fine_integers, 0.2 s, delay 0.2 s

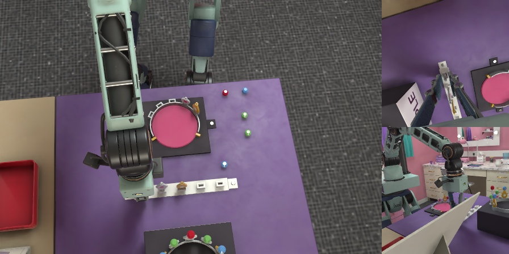R 655 34 42, 0 1 -100, -97 -22 0, 21. Camera 866 126 947, -38 0 -93, -11 99 4
65542,3425,4216,-24552,19546,74,2103

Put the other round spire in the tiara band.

65553,3428,4235,-24546,19542,73,13
